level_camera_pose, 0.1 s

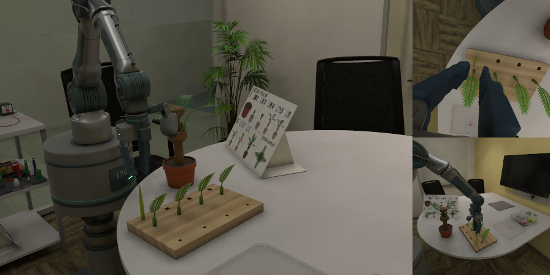R -211 467 1158, 0 100 1, 80 -1 60, 24. Base. Camera 652, -2 31 95, 100 5 0
R447617539500600501580499560024 B500500500

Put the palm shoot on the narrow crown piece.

R447628538500600501574499567024
